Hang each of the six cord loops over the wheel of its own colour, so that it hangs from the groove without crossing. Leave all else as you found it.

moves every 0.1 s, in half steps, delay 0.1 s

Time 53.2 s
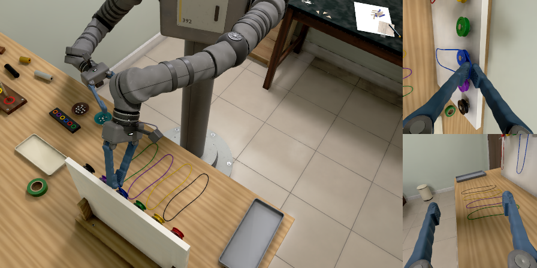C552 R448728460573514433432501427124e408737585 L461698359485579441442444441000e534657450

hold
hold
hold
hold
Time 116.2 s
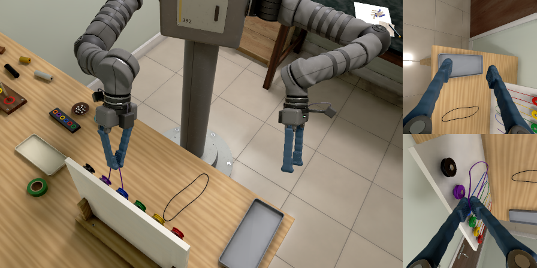C552 R460696372495587451560542568000e427680467 L583705384505574433442448438070e649659476

hold
hold
hold
hold
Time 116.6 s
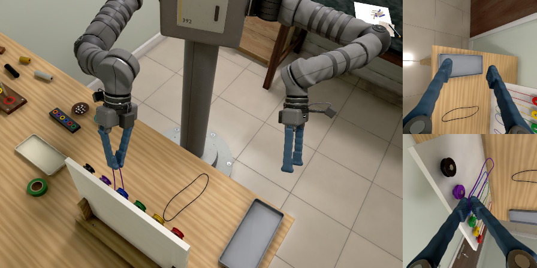C552 R460696372495587451560542568000e427681467 L583705384505574433442448438070e649659476

hold
hold
hold
hold
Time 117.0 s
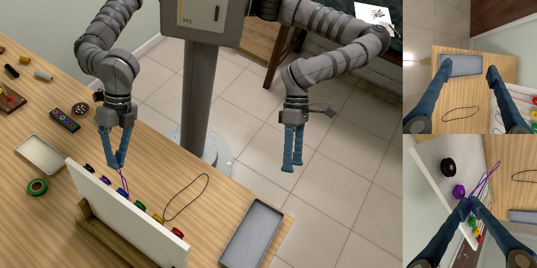C552 R460696372495587451560542568000e427681467 L583705384505574433442448438070e649659476

hold
hold
hold
hold
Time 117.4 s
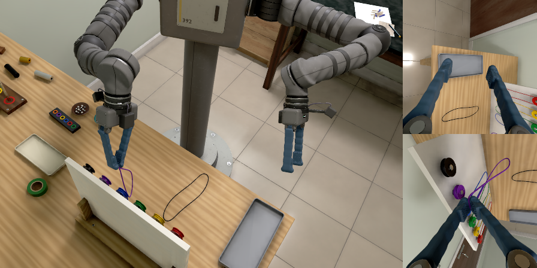C552 R460696372495587451560542568000e427681467 L583705384505574433442448438070e649659476

hold
hold
hold
hold
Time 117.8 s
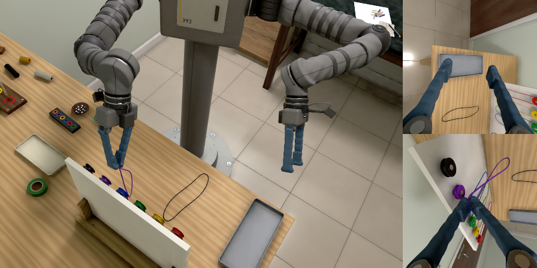C552 R460696372495587451560542568000e427681467 L583705384505574433442448438070e649659476

hold
hold
hold
hold
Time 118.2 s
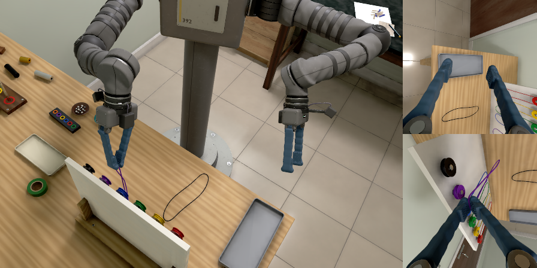C552 R460696372495587451560542568000e427681467 L583705384505574433442448438070e649659476

hold
hold
hold
hold
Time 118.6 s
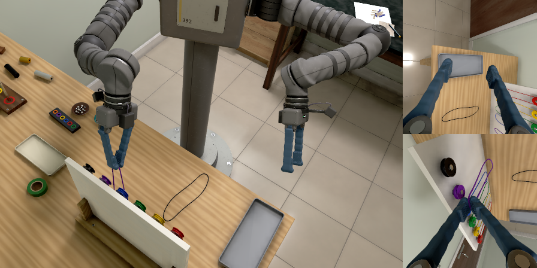C552 R460696372495587451560542568000e427681467 L583705384505574433442448438070e649659476

hold
hold
hold
hold
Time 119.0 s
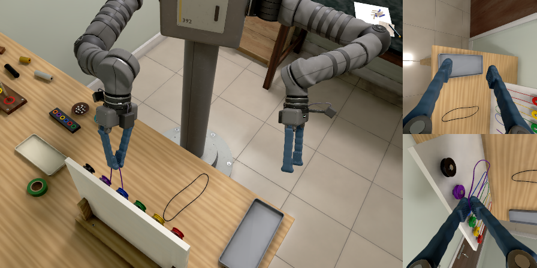C552 R460696372495587451560542568000e427681467 L583705384505574433442448438070e649659476

hold
hold
hold
hold
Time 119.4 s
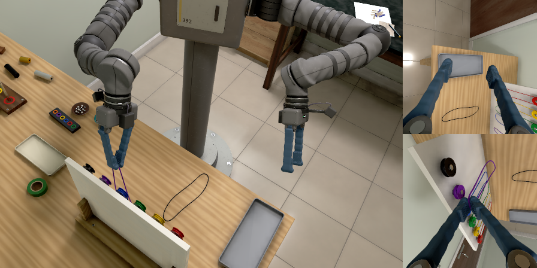C552 R460696372495587451560542568000e427681467 L583705384505574433442448438070e649659476

hold
hold
hold
hold
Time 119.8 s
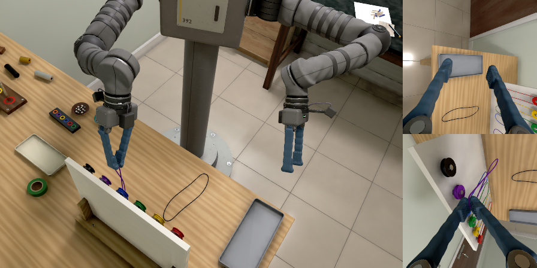C552 R460696372495587451560542568000e427681467 L583705384505574433442448438070e649659476

hold
hold
hold
hold
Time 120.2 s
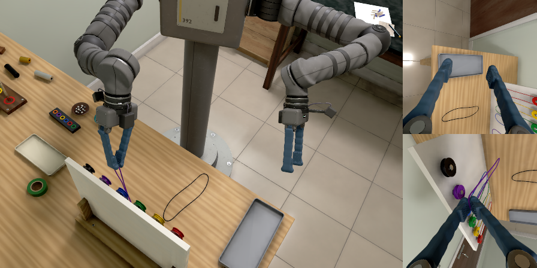C552 R460696372495587451560542568000e427681467 L583705384505574433442448438070e649659476

hold
hold
hold
hold
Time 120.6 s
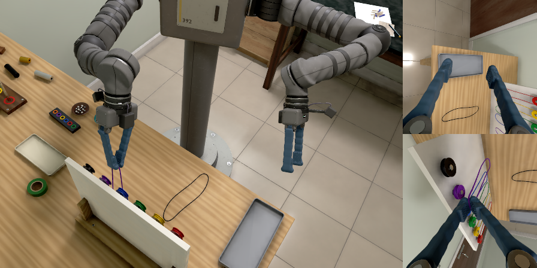C552 R460696372495587451560542568000e427681467 L583705384505574433442448438070e649659476

hold
hold
hold
hold
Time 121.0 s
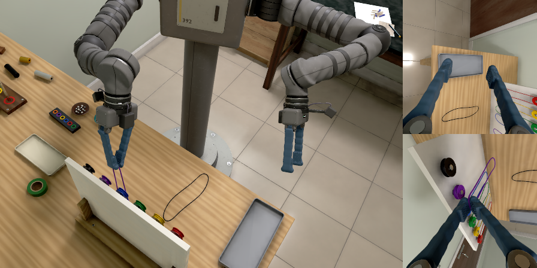C552 R460696372495587451560542568000e427681467 L583705384505574433442448438070e649659476

hold
hold
hold
hold
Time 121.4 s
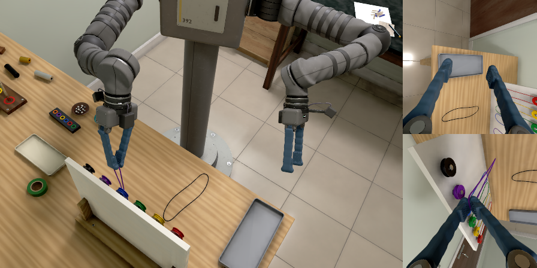C552 R460696372495587451560542568000e427681467 L583705384505574433442448438070e649659476

R496500492502500498500
R492502484504498498500
R488500478506498496500
R486500476506498496500
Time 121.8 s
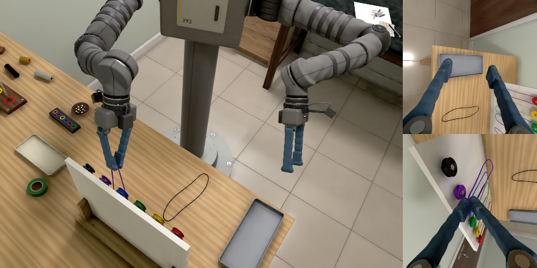C552 R459696371495587452560541568000e428680467 L583705384505574433442448438070e649659476

R486500476506498496500
R486502474506498496500
R486502476506498496500
R484500480506498496500
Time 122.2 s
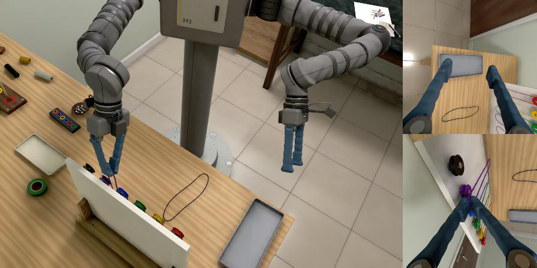C552 R457696366498590456560536571000e431676465 L583705384505574433442448438070e649659476

R486502490506498496500
R488500500504498496500
R488504506
R486504508502500498500
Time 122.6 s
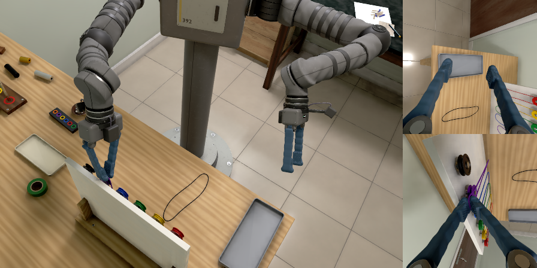C552 R455697364501591459560532573000e434672464 L583705384505574433442448438070e649659476

R486506508
R488504508502500498500
R488504510
R488504510
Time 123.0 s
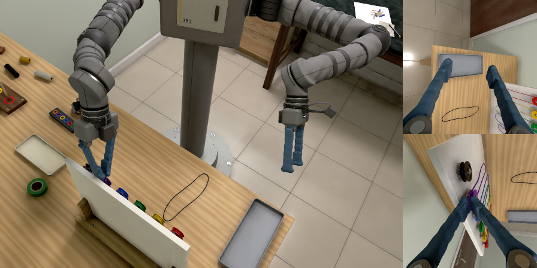C552 R452697366502592460561530574000e432673465 L583705384505574433442448438070e649659476

hold
hold
R500500500
hold
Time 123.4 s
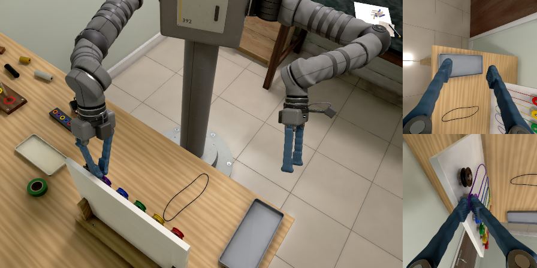C552 R451698367503592460561530574000e430674466 L583705384505574433442448438070e649659476

hold
hold
hold
hold
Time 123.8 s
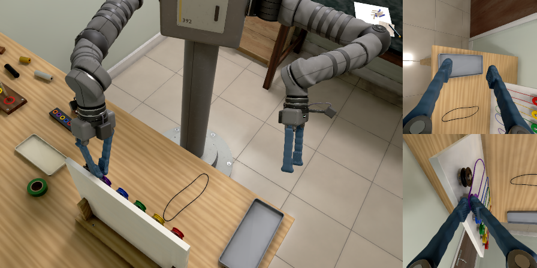C552 R451698367503592460561530574000e430674466 L583705384505574433442448438070e649659476

hold
hold
hold
hold
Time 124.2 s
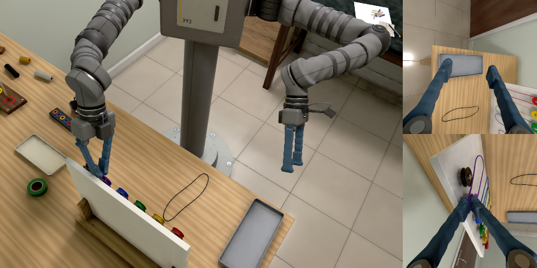C552 R451698367503592460561530574000e430674466 L583705384505574433442448438070e649659476

hold
hold
hold
hold
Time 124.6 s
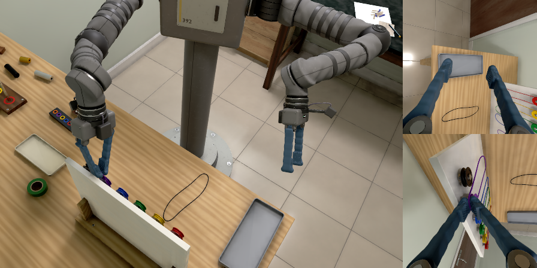C552 R451698367503592460561530574000e430674466 L583705384505574433442448438070e649659476

hold
hold
hold
hold
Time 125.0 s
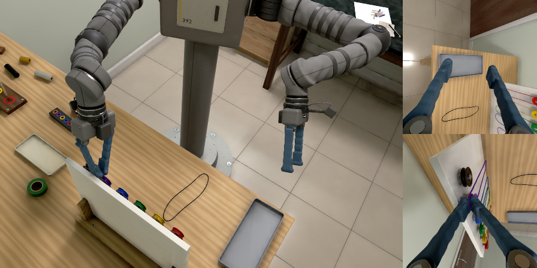C552 R451698367503592460561530574000e430674466 L583705384505574433442448438070e649659476

hold
hold
hold
hold
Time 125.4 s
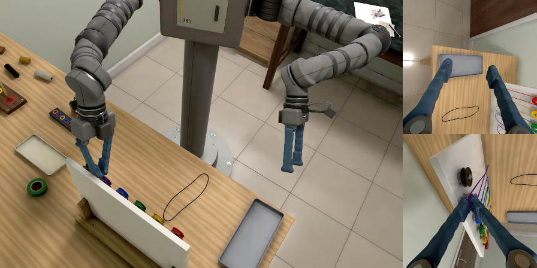C552 R451698367503592460561530574000e430674466 L583705384505574433442448438070e649659476

hold
hold
hold
hold
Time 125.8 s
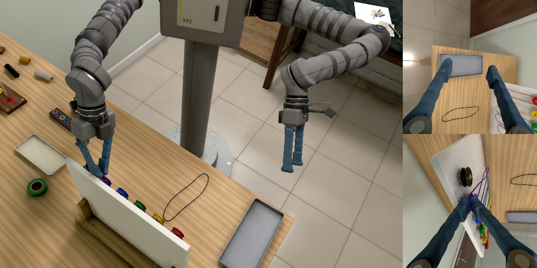C552 R451698367503592460561530574000e430674466 L583705384505574433442448438070e649659476

hold
hold
hold
hold
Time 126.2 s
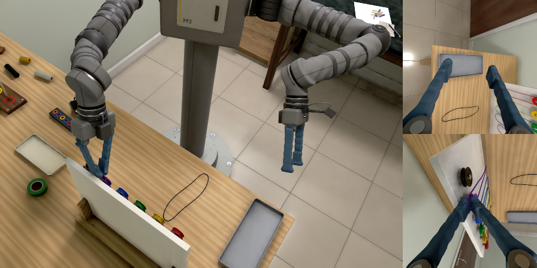C552 R451698367503592460561530574000e430674466 L583705384505574433442448438070e649659476

hold
hold
hold
hold
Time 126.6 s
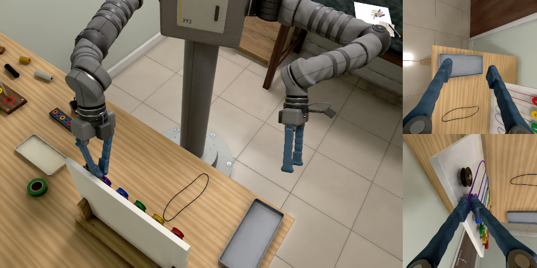C552 R451698367503592460561530574000e430674466 L583705384505574433442448438070e649659476

hold
hold
hold
hold
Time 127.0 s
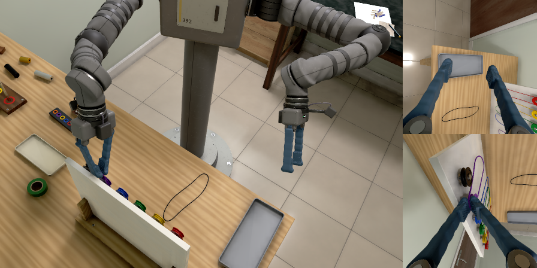C552 R451698367503592460561530574000e430674466 L583705384505574433442448438070e649659476

R500500500500500500510
R500500500500500500508
hold
hold
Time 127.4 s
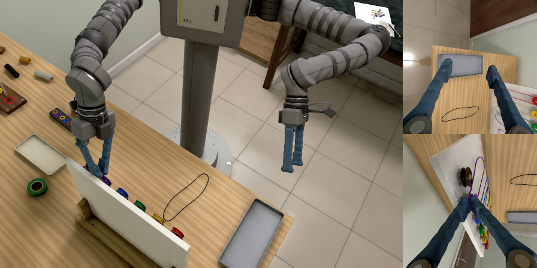C552 R451698367503592460561530574000e430674466 L583705384505574433442448438070e649659476

hold
hold
hold
hold
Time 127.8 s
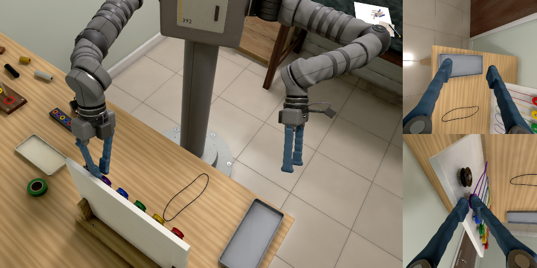C552 R451698367503592460561530574006e430674466 L583705384505574433442448438070e649659476

hold
hold
hold
hold
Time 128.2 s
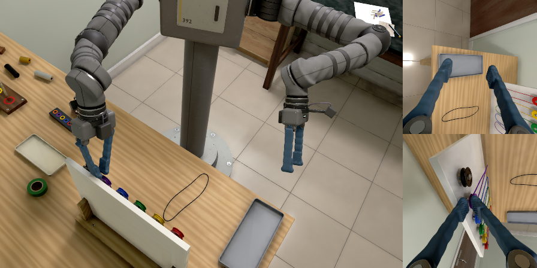C552 R451698367503592460561530574006e430674466 L583705384505574433442448438070e649659476

hold
hold
hold
hold
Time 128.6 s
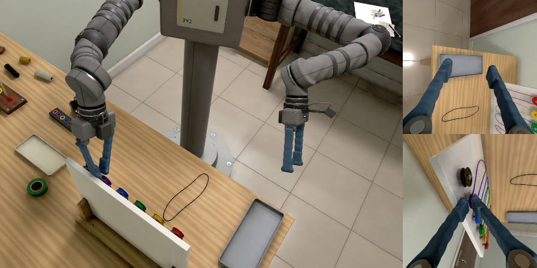C552 R451698367503592460561530574006e430674466 L583705384505574433442448438070e649659476

hold
hold
hold
hold
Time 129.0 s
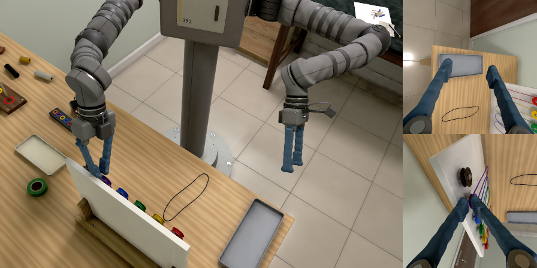C552 R451698367503592460561530574006e430674466 L583705384505574433442448438070e649659476

hold
hold
hold
hold
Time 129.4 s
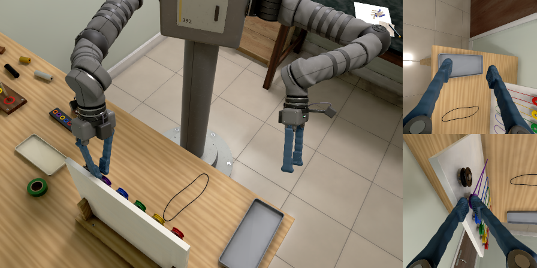C552 R451698367503592460561530574006e430674466 L583705384505574433442448438070e649659476

hold
hold
hold
hold
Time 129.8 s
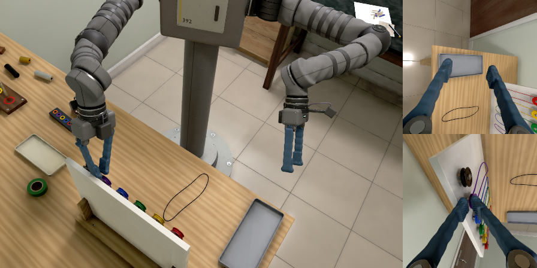C552 R451698367503592460561530574006e430674466 L583705384505574433442448438070e649659476

hold
hold
hold
hold
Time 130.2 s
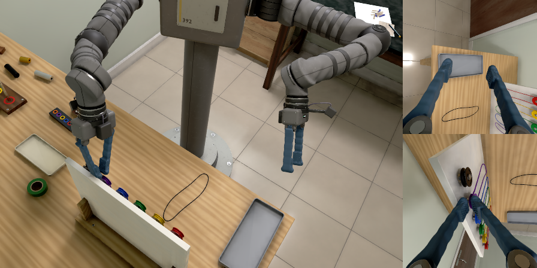C552 R451698367503592460561530574006e430674466 L583705384505574433442448438070e649659476

hold
hold
hold
hold
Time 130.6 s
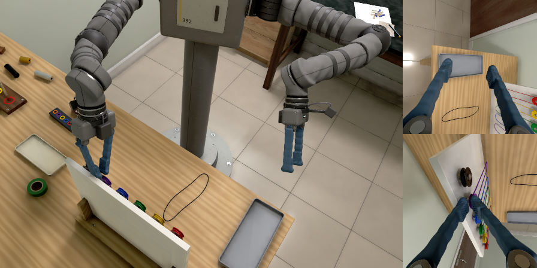C552 R451698367503592460561530574006e430674466 L583705384505574433442448438070e649659476

hold
hold
hold
hold
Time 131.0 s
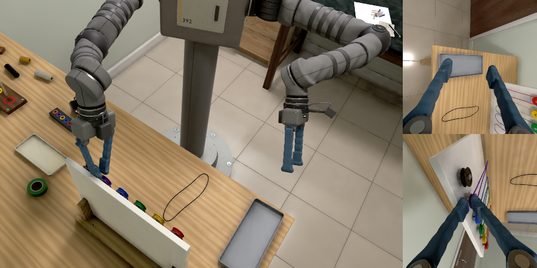C552 R451698367503592460561530574006e430674466 L583705384505574433442448438070e649659476

hold
R502500502
R516502518
R538504540500500502530
R564516558
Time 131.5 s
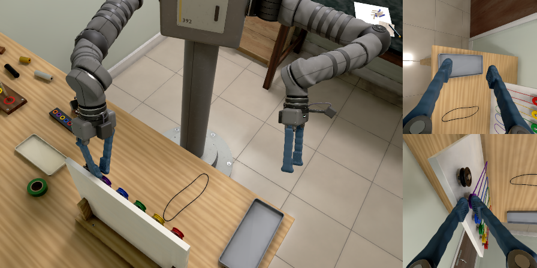C552 R452698368503592460561530574006e429675466 L583705384505574433442448438070e649659476

R584530564500500504500
R596546562500500504500
R600554558500500506500e520552504
R602562550500500506500
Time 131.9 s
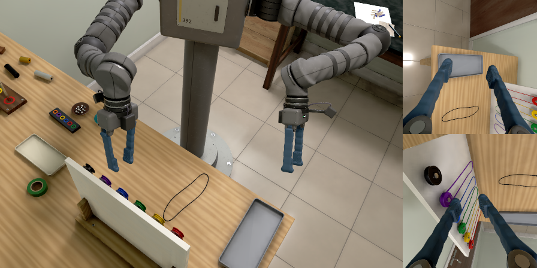C552 R465702378500591459560532573036e427683468 L583705384505574433442448438070e649659476

R602566546500500506500
R600570540498502504500
R600572538498502504500
R598576534498500504500
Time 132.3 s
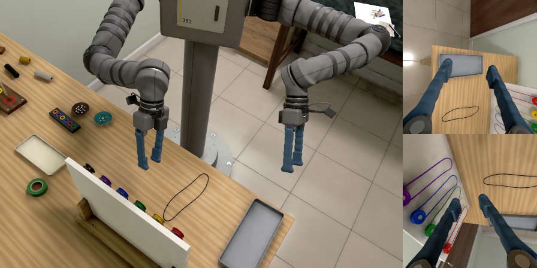C552 R483714387497591458559536572036e433692468 L583705384505574433442448438070e649659476

R598578532500500506500
R594580528
R594582526498502504500
R590584524496500504500
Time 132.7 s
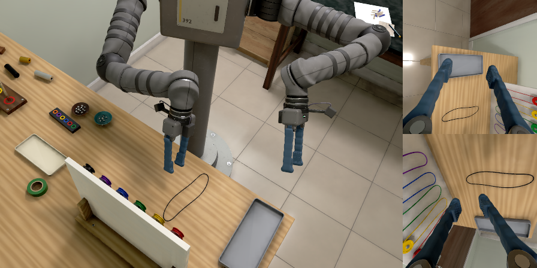C552 R500727392493590457559538572036e443699468 L583705384505574433442448438070e649659476

R590588524496500506500
R584592522498500506500
R578592518498500504500
R558582514498500504500
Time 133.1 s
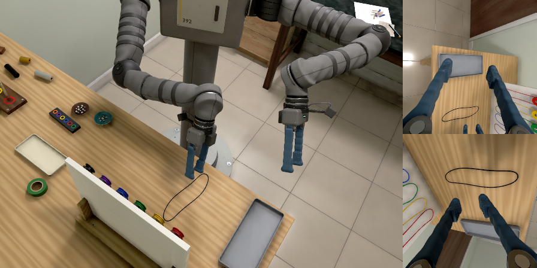C552 R516743397490589456558541571036e455705470 L583705384505574433442448438070e649659476

R538566508
R518540504
hold
hold
